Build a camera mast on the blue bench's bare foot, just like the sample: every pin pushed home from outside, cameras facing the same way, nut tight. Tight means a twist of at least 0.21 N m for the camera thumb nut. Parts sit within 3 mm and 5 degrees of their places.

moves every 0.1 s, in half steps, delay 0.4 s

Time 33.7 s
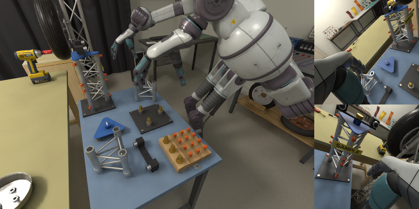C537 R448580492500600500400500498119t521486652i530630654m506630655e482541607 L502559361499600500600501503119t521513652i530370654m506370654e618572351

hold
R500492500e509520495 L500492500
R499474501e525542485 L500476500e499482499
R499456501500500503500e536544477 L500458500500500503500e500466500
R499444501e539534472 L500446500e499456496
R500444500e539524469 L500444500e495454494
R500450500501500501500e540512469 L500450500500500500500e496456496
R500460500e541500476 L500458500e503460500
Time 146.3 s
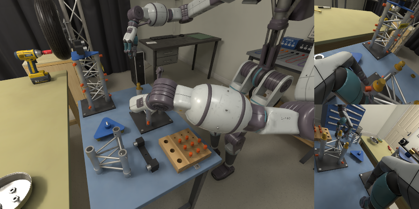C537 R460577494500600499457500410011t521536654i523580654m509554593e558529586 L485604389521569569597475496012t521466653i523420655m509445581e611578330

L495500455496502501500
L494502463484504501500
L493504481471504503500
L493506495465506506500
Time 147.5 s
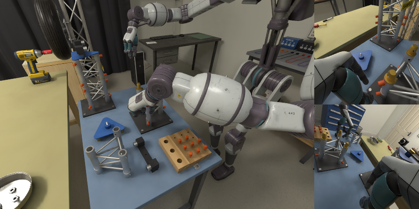C537 R460578494500600499457500410011t521536654i523580654m509554593e558529586 L485608380519591537598480498012t521465653i523419655m509446592e608571323

L547510487466510511500
L549508488466510511500
L551508486466510511500
L555510487468512509500
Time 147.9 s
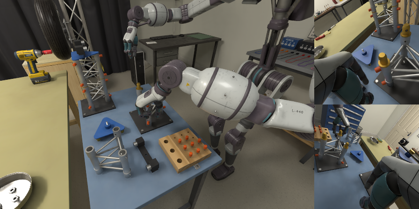C537 R460577494500600499457499410011t521536654i523580654m509554593e558529586 L493611377513599507599488496012t521465653i523419655m509446592e615570319

L557510485468512509500
L559512485466512511500
L561512485466514511500
L563514484468514509500
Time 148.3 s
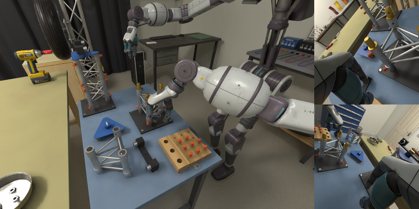C537 R460577494500600499457499410011t521536654i523580654m509554593e558529586 L503613373505599484599494492012t521465653i523419655m509446592e621570315

L563516486468514509500e546488479
L563520488468514509500
L556524491468514509500
L549534496471514505500
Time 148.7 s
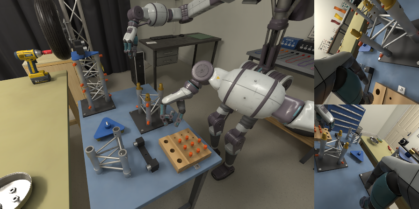C537 R460577494500600499457499410011t521536654i523580654m509554593e558529586 L515615369494592460599499483012t521465653i523419655m509446592e631569311

L535540497477512504500
L518544499487506504500
L504544499494502501500
L500542500e499508508
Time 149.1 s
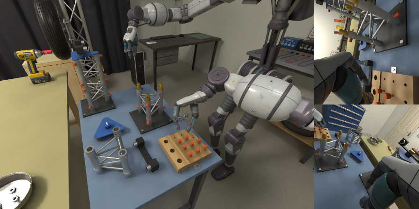C537 R460577494500600499457499410011t521536654i523580654m509554593e558529586 L528618365482579441596501472012t521465653i523419655m509446592e642567307

L500530502e497504504
L500514500
hold
hold
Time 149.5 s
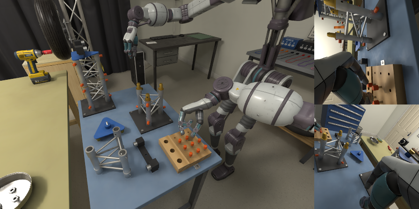C537 R460577494500600499457499410011t521536654i523580654m509554593e558529586 L533627364477571433594500467012t521465653i523419655m509446592e647569308

hold
Lt500497500i500502500
Lt500495500i500504500
Lt500495500i500505500
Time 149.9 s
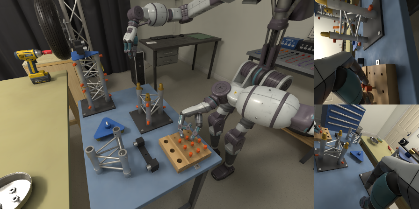C537 R460577494500600499457500410011t521536654i523580654m509554593e558529586 L533631365477571433594500467012t521465653i523419655m509446592e646570309

Lt500495500i501505500
Lt500496500i501505500
Lt500496500i501505500
Lt500495500i500502500
Lt500497499i500502499
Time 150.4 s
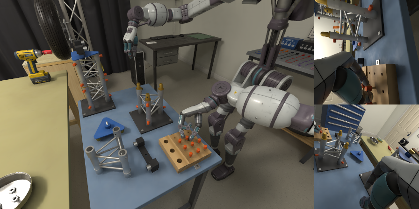C537 R460577494500600499457500410011t521536654i523580654m509554593e558529586 L533631365477571433594500467004t522459653i524424655m509446592e646570309

Lt501494498i501506498m500500497
Lt501492497i502510497m500501496
hold
L500496500t501491497m500500496
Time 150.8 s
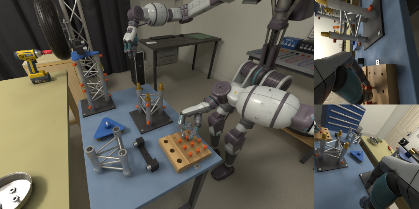C537 R460577494500600499457500410011t521536654i523580654m509554593e558529586 L533631365477571433594500467001t521457654i524426655m509446592e646569309

L500476500i501509497m500500496
L500454500m500500496
L500440500499502504500m500500496
L500436500497504508500e499482482
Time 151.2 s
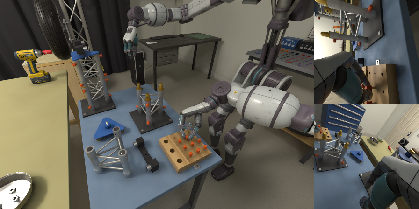C537 R460577494500600499457500410011t521536654i523580654m509554593e558529586 L533631365477571433594500467000t522456653i525427655m509446589e646569309

L494424497492508515500m500500496e502476476
L486416498488514524500e508474477
L477420502485516528500e507480481
L470434507483518530500m500499498e502486486
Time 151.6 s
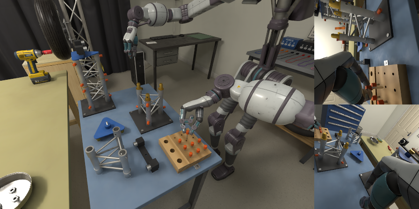C537 R460577494500600499457500410011t521536654i523580654m509554593e558529586 L532619365473570433594503465000t522456653i524427655m509446583e647566306

L465448519483520530500
L465462527483522528500
L470474536482522525500
L473480540482524525500
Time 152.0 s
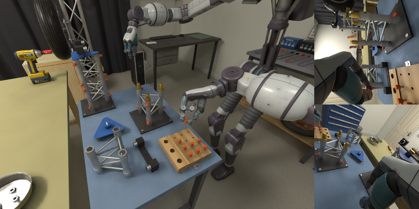C537 R460577494500600499457500410011t521536654i523580654m509554593e558529586 L528603365456558431589514456000t521456653i524427655m509446580e648563302

L478486547480524523500
L482492550478524523500e487506506
L487498555478526521500e485504506
L491500555477526519500e487506506
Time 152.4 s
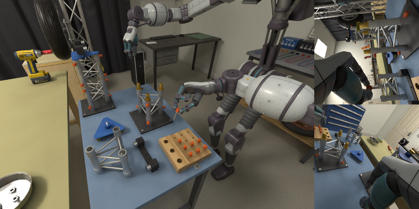C537 R460577494500600499457500410011t521536654i523580654m509554593e558529586 L520594371436538434576524440000t521456653i524427655m509445579e646562302

L497506556477524517500e487508508
L501508557475522516500e484508510
L503510557473522516500e482508509
L507514560471522516500e482508509
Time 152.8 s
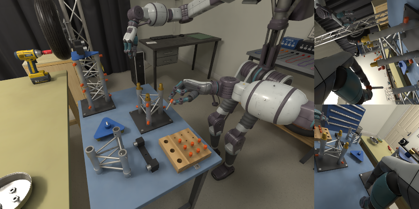C537 R460577494500600499457500410011t521536654i523580654m509554593e558529586 L516591385418514444558523422000t521456653i524427655m509445579e643565305

L511516558471520514500e482508511
L513516557470518513500e482508511
L515520557468516513500e482508513
L517522555468514513500
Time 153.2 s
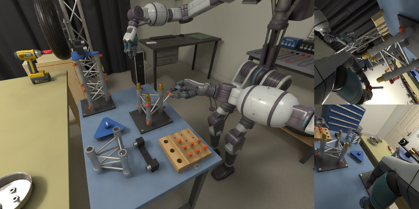C537 R460577494500600499457500410011t521536654i523580654m509554593e558529586 L516592396411496455544514411000t521456653i524427655m509445579e641566306

L518520553468512513500
L520526552468510513500
L522524550467508515500
L521524546467506515500
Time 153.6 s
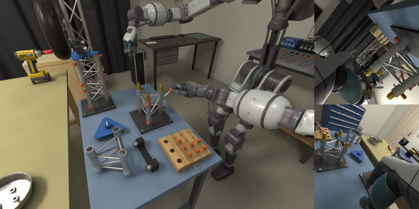C537 R460577494500600499457500410011t521536654i523580654m509554593e558529586 L519595410407477470532496405000t521456653i524427655m509445579e637569309

L519526544467506515500
L518526539467504517500
L513526532469502517500e487514518
L506526525471502518500e485512516
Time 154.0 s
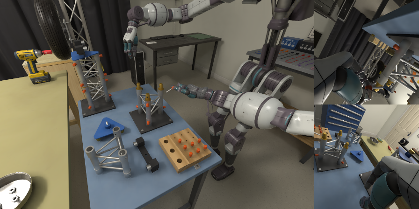C537 R460577494500600499457500410011t521536654i523580654m509554593e558529586 L524600422409461484527476407000t521456653i524427655m509445579e634572314

L491520509475500514500e484506512
L478512497482500511500
L471504489491500507500
L472502487t502491498m500499500
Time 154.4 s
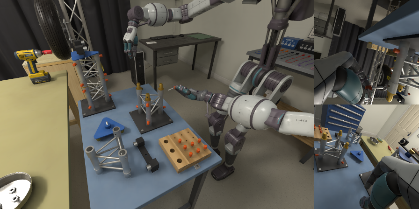C537 R460577494500600499457500410011t521536654i523580654m509554593e558529586 L527605431415447498529457414000t521456653i524427655m509445579e632576318

L483500491
L494500497
hold
hold
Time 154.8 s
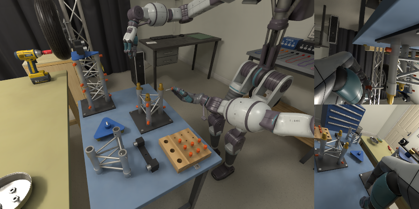C537 R460577494500600499457500410011t521536654i523580654m509554593e558529586 L523607430420441504533450420000t521456653i524427655m509445579e628576320

L499502496
L499502494
L497502495
L496500499
L494498501
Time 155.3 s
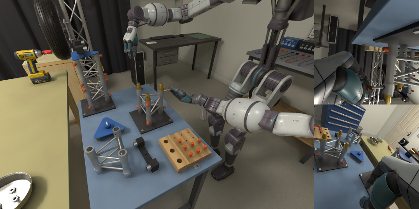C537 R460577494500600499457500410011t521536654i523580654m509554593e558529586 L521607429419441504533450420000t522456653i524427655m509444579e627576320

L494498501
L494498499
L496500497
hold
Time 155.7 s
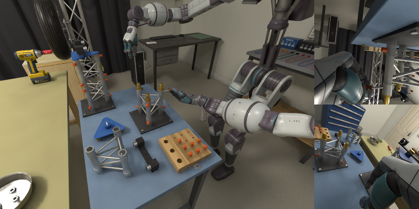C537 R460577494500600499457500410011t521536654i523580654m509554593e558529586 L521607428419441504533450420000t522456653i524427655m509444579e627575319

L498500498
hold
L500500500
hold
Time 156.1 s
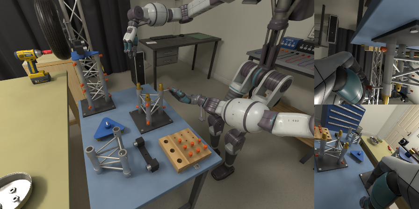C537 R460577494500600499457500410011t521536654i523580654m509554593e558529586 L520607428419441504533450420000t522456653i524427655m509444579e627575319

hold
hold
hold
L489500494498498502500
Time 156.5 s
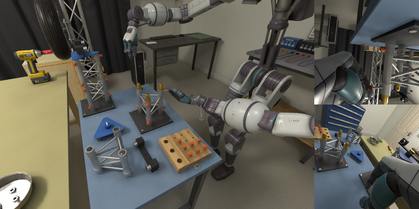C537 R460577494500600499457500410011t521536654i523580654m509554593e558529586 L519607428419441504533450420000t522456653i524427655m509444579e627575319

L476500488
L468500485500500500500
L468500485
L474502486
L481500491
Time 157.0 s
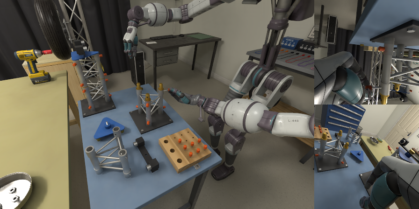C537 R460577494500600499457500410011t521536654i523580654m509554593e558529586 L518607427420440504534450420000t522456653i524427655m509444579e626575319

L490500496
L498500498
hold
hold
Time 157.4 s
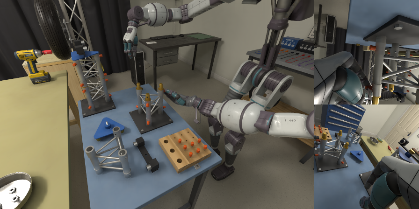C537 R460577494500600499457500410011t521536654i523580654m509554593e558529586 L512607424420441504533450420000t522456653i524427655m509444579e623574319

hold
hold
hold
hold
hold
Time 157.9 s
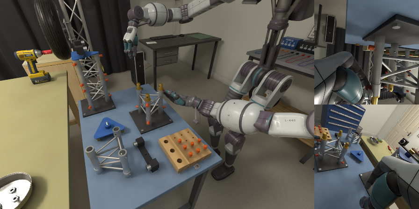C537 R460577494500600499457500410011t521536654i523580654m509554593e558529586 L511607424420441504533450420000t521456653i524427655m509444579e622574319

Lt503491498
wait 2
Lt503492498i501508498
Lt501496499i500504499
Lt500501500i500500499
Li500499500
Lt500501500
Lt500501500i500499500
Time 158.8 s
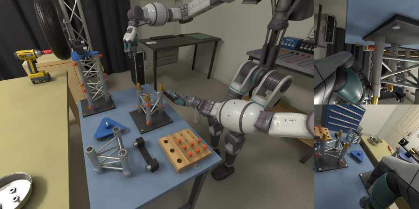C537 R460577494500600499457500410011t521536654i523580654m509554593e558529586 L511607424420441504533450420000t522456653i524427655m509444579e622574319

Lt500502500i500498500
L504500503t500507500i499494500m500501502
L522500512m500499505
R503500496 L544500519500498498500t500504500i499497500m500500506
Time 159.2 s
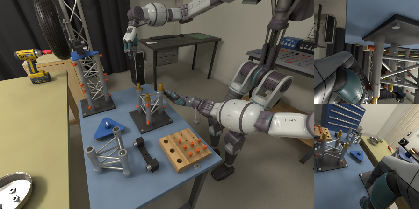C537 R460577494500600499457500410011t521536654i523580654m509554593e558529586 L511607424420441504533450420003t521458653i524425655m509444579e622574319

R515498480502500502500 L549494510506494489500i500499500m500503507e539508496
R529494458503498507500 L540486492512490478500m500503506
R541492436506498511500 L524480465515486472500m499500506
R549492419508498513500 L513476441515484470500m499498505
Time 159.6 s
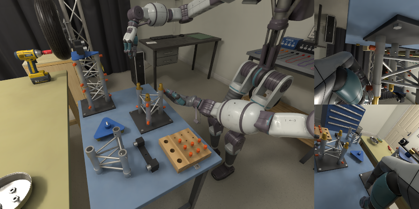C537 R460577494500600499457500410011t521536654i523580654m509554593e558529586 L514607425419441503533450420012t521464653i523420655m509444582e626575319

R551492409508498515500 L506470424515486468500m500500503e542464452
R548494404507498517500 L499468417513488468500m500500502e528450442
R544498402509500518500 L494468412513488468500e518442438
R542504401510500516500 L492470410515486468500e510434437
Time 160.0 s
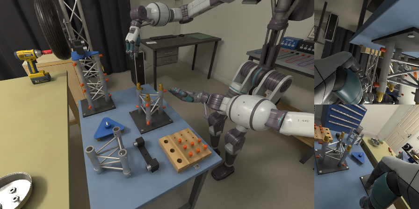C537 R465577486496600502458500409011t521536654i523580654m509554593e558529586 L521605423412453494532451419011t521464653i523419655m509447589e634575316

R538504401508500515500 L492468410515486468500e506426438
R537508399507500517500 L492468410515488468500e502420438
R539514399510500516500 L492472410515488468500e500414439
R538516401510502516500 L492472412515488468500e497412443
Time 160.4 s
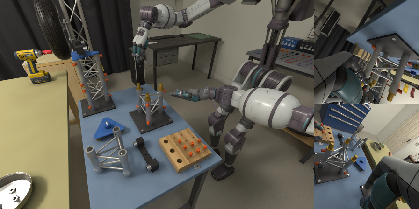C537 R477576463482598509459501409011t521536654i523580654m509554593e554541575 L521599402404480480527452417011t521464653i523419655m508446592e642561301

R536514400508502515500 L492470412515490468500
R538526401508502513500 L496476414516490466500
R538524403508502513500 L493474416516490466500
R540528405508502513500 L495476420518490466500
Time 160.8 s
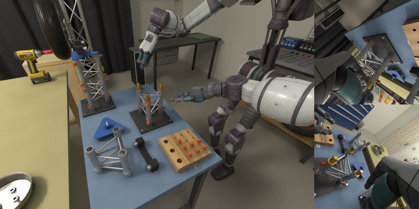C537 R483578444472595515458502409011t521536654i523580654m509554593e549553562 L520594384404503471524455414011t521464653i523419655m508446592e642547291

R542530405508502513500 L497476420518490466500
R542534405506504513500 L498478423518490466500
R541534409506504511500 L498478425517490468500
R542536414506504511500 L498480427517490468500
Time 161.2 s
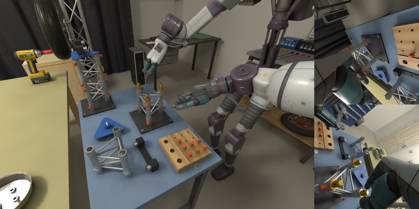C537 R492582420461590522456503410011t521536654i523580654m509554593e545570535 L519589363412533466520461410011t521464653i523419655m508446592e644522278

R542538416504502511500 L498482427517490468500
R542542416504502511500 L499484429517490468500e500436490
R544544418504504511500 L501484429519490469500
R546548418504504511500e523522419 L501484429520490467500
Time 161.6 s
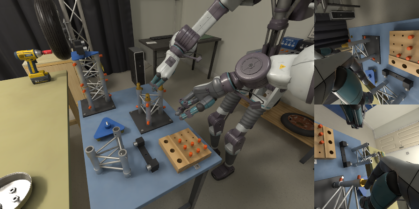C537 R499588403455585527453503412011t521536654i523580654m509554593e547577518 L520585349423554466518467407011t521464653i523419655m508446592e645508274

R548552418504504511500e526518423 L505488430520490467500
R547556420504504511500e532518424 L505488430519490469500
R548560427503504509500e536516429 L505488428519488469500
R547566433503504509500e539516435 L509492429520488467500
